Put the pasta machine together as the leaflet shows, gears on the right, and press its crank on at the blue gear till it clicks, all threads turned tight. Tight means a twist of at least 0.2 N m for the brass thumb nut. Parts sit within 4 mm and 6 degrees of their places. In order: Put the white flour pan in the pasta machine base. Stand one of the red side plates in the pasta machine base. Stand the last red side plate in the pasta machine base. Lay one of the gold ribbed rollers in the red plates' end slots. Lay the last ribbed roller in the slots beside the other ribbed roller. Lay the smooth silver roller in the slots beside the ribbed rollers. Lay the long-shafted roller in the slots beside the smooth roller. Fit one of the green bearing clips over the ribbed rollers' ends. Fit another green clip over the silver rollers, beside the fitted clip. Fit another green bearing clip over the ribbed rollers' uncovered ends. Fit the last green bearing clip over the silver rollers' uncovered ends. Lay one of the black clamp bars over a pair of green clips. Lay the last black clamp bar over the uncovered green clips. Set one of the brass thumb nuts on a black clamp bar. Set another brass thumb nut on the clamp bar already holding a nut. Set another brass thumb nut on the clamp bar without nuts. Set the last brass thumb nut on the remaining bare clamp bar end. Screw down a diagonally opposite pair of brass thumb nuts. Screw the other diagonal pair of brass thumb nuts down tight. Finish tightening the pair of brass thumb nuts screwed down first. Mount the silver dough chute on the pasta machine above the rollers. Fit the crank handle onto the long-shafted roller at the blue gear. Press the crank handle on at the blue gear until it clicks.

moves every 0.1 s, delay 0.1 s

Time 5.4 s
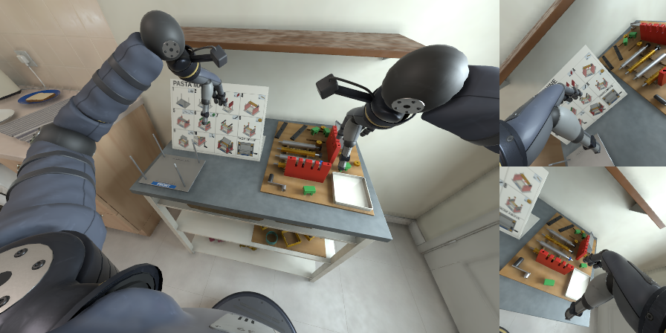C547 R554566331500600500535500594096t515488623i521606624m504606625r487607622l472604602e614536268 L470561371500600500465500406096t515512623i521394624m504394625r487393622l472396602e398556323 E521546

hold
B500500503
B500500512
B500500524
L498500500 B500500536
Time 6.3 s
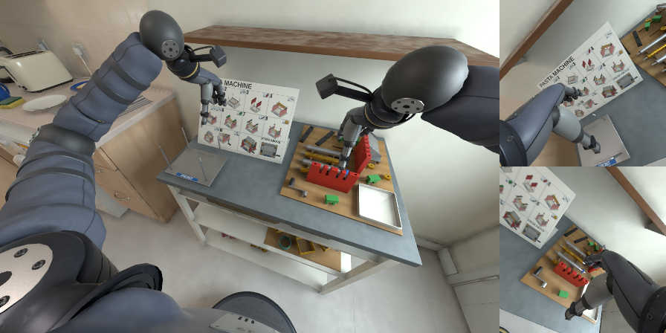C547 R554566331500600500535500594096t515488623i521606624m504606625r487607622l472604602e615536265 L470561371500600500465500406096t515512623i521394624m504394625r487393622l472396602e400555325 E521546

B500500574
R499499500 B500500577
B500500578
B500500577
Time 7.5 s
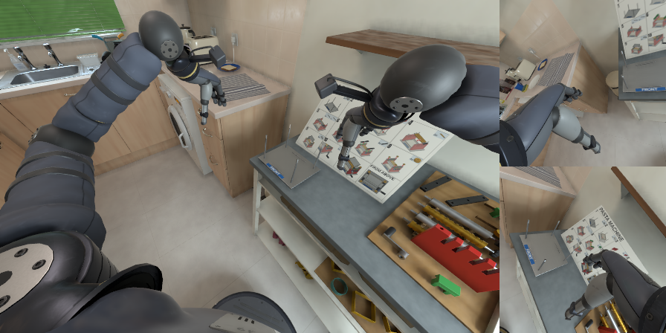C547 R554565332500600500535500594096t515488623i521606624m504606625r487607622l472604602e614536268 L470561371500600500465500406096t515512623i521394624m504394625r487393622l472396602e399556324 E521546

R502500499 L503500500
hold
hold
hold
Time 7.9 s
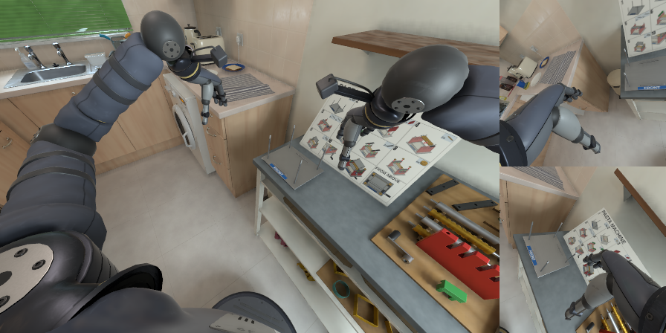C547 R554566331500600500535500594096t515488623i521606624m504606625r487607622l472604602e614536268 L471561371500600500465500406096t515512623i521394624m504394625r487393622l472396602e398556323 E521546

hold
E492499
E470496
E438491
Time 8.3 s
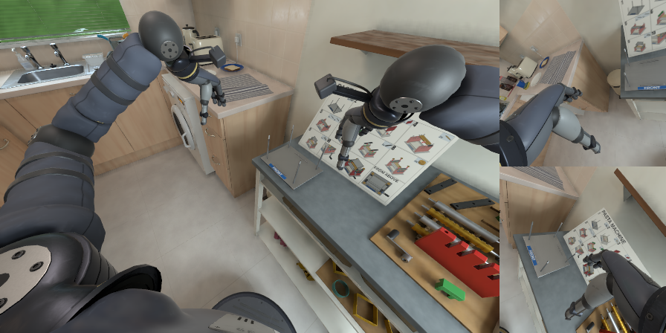C546 R553566332500600500534500594096t515488623i521606624m504606625r487607622l472604602e614536270 L468561371500600500466500406096t515512623i521394624m504394625r487393622l472396602e396556322 E520546

E405487
E380483
E368481
E370481
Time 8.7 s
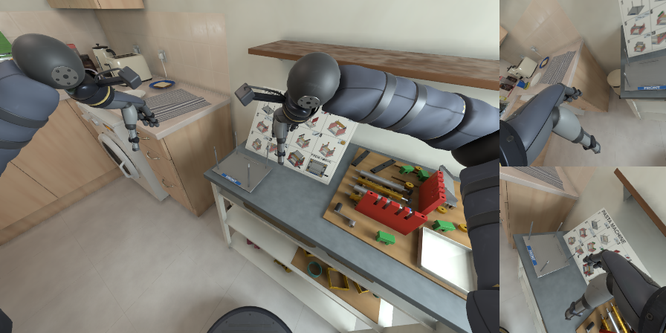C543 R508567345500600500494500600096t515488623i521606624m504606625r487607622l472604602e589537313 L415562347500600500506500400096t515512623i521394624m504394625r487393622l472396602e369557274 E496543

E386484
E416488
E451493
hold
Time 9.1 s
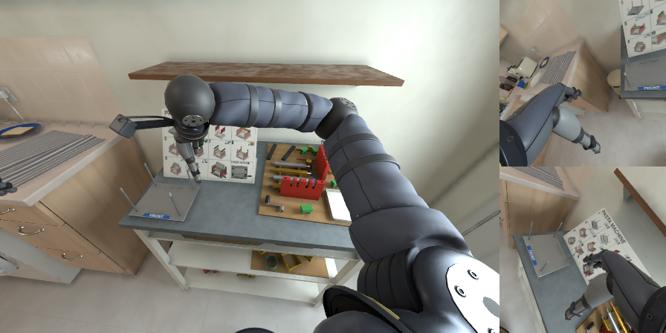C539 R455568337500600500449500586096t515488623i521606624m504606625r487607622l472604602e542538344 L372564297500600500551500414096t515512623i521394624m504394625r487393622l472396602e364558210 E469539

hold
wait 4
Ri500501500
Rt500495498i500506497m500503498r500501500
Rt497487494i500515492m500510494r500506497l500503498
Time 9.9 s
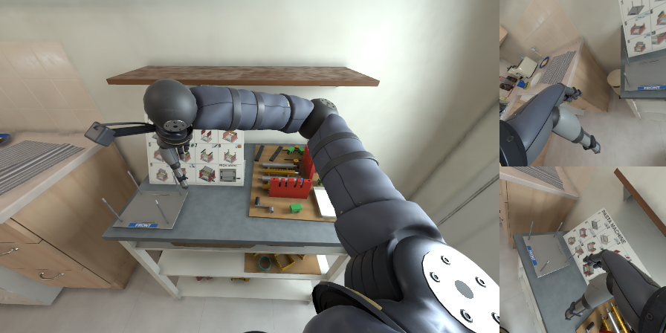C539 R450568335500600500445500584096t515488623i521606624m504606625r487607622l472604602e536538346 L369564291500600500555500416096t515512623i521394624m504394625r487393622l472396602e365558204 E467539

Rt500481488i500519488m500514491r500514491l500507495
Rt501482486i500519487m500519486r500516489l498515488
Rt500489490i500512489r500516488l498516486
Rt500495494i500506493m500509493r500510491
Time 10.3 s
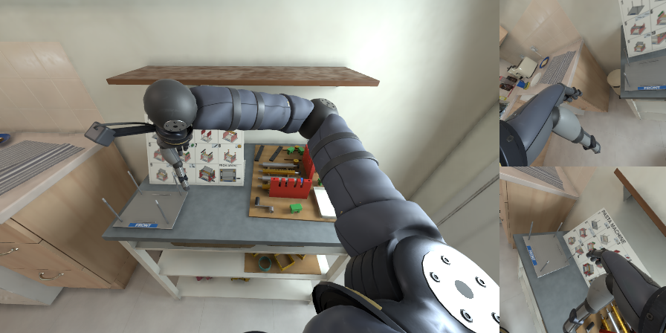C539 R450568335500600500445500584096t515469612i521624614m504622615r487620614l472612597e536538346 L369564291500600500555500416096t515512623i521394624m504394625r487393622l472396602e365558204 E467539

Rr500506494l500505494
Rm500501499l499504495
R500501501499501500500t500504504i500495504m500495504r500496504l501498503 L499500501500501500500
R501503503497503501500t500504505i500495504 L496500505501504501500
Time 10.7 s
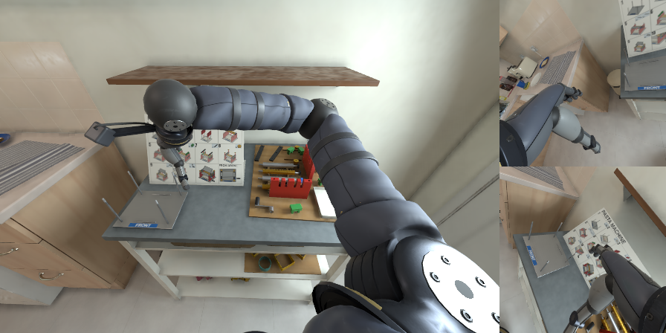C539 R450568335500600500445500584096t515464606i521629607m504630608r487630604l470622587e536538346 L369564291500600500555500416096t515512623i521394624m504394625r487393622l472396602e365558204 E467539

R502506506493506502500i500496504m500495504 L491501510503509501500
R503511510489510504500t500503503i500497503m500497503r500497503 L484501517505515501500
R503515513485514506500t500503501i500499501m500499501r500498502 L478502523507520502500
R504519517481517508500t500499499i500499501m500499501r500499501 L473503528509525502500
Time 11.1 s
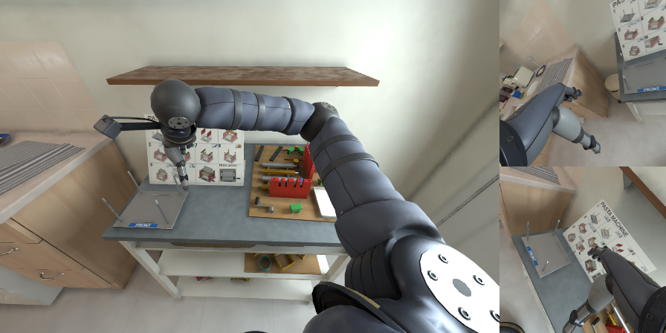C539 R451571337496599490453507588096t515468611i521624612m504624613r487625609l471620590e538541347 L365564295499600504543504410096t515512623i521394624m504394625r487393622l472396602e365559204 E467539

R506521519478520509500t500501500i500498501 L469504532511529502500
R506521519477522510500t500507504i500494503m500497501 L468505534513530502500
R505520518478523510500t500501501i501500500m501500500 L469505532515528501500
R505518518478523511500t500502502i500499501m500499501 L473506527514524500500
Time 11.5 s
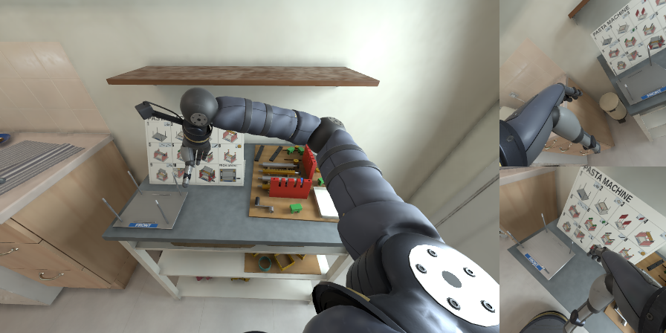C539 R452580345473588461481535592096t515473614i521620615m504622614r487624610l471620590e549553347 L350566311502598522498522402096t515512623i521394624m504394625r487393622l472396602e366565214 E467539

R505516517478523511500t500495497i500503498m500501499 L478505522511519500500
R506513517478523511500t500498499i500502499m500501500 L485503515508513500500
R505511517478523511500 L492502509506508500500
R504508517478523511500 L496501504
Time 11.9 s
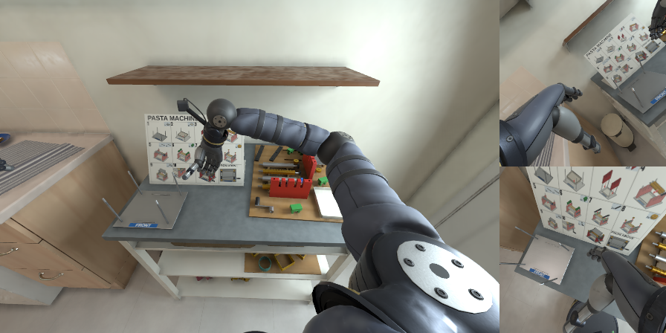C539 R453585351448569450501559581096t515470612i521622613m504623614r487624610l471620590e556560346 L343568319510594534475535410096t515512623i521394624m504394625r487393622l472396602e368565223 E467539

R503506516479523511500
R502503516479523511500
R502500517478523512500 L500500499500500500500
R502497518478522513500
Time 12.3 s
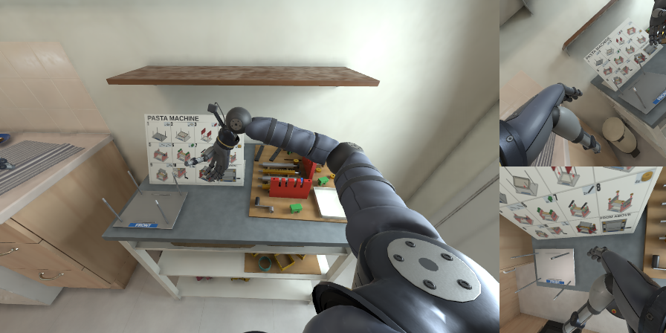C539 R453587358421542455513583554096t515470613i521623613m504624614r487624610l471620590e563566344 L342568321511593536473538412096t515512623i521394624m504394625r487393622l472396602e368565225 E467539

R501495518479522514500
R501492517479522514500
R501488517479521515500
R500485518478520516500
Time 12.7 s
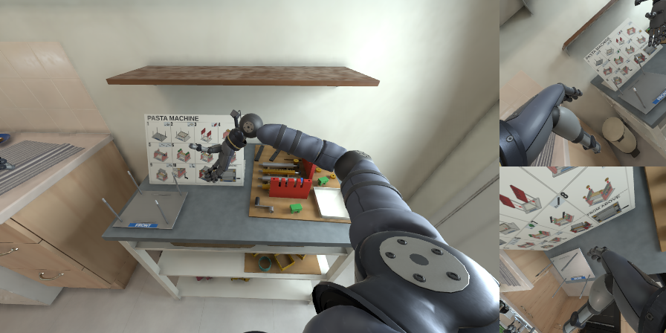C539 R453584367404511476507598520096t515470613i521623613m504624615r487624610l471620590e569571341 L342568321511593536473538412096t515512623i521394624m504394625r487393622l472396602e368565225 E467539

R500483518478519517500
R500480517478518517500e510503495
R500478516478517518500
R501476516478517518500
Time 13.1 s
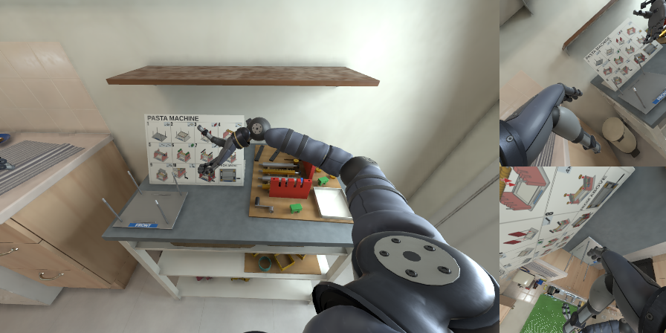C539 R453575376402484506483598488096t515470613i521623613m504624615r487624610l471620590e573574339 L342568321511593536473538412096t515512623i521394624m504394625r487393622l472396602e368565225 E467539

R502475515477516518500
R502473515477515519500
R503473514477514520500
R504473512477513520500
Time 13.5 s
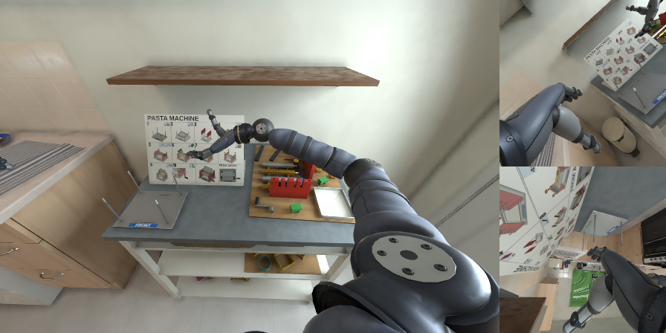C539 R454564384414465538452580464096t515470613i521623613m504624615r487624610l471620590e575575337 L342568321511593536473538412096t515512623i521394624m504394625r487393622l472396602e368565225 E467539

R504474511478511520500
R504476509480510519500
R504479508481509518500
R503480505482507518500
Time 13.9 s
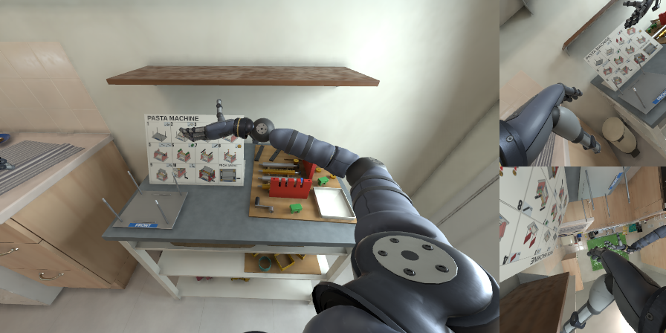C539 R456552391435460565425547454096t515470613i521623613m504624615r487624610l471620590e576572337 L342568321511593536473538412096t515512623i521394624m504394625r487393622l472396602e368565225 E467539

R504482505482507518500e504464504
R506482505481507519500e503473502
R507484505478507519500
R507485503476507520500
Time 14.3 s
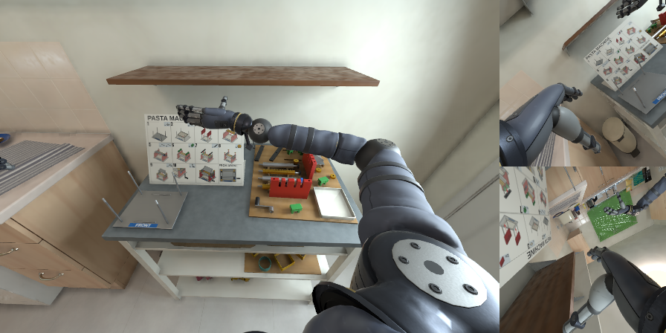C539 R459544394454465582412511455096t515470613i521623613m504624615r487624610l471620590e578559339 L342568321511593536473538412096t515512623i521394624m504394625r487393622l472396602e368565225 E467539

R507488502475507521500
R506490500474506521500
R506493498474506521500
R507496496475506521500e497497502
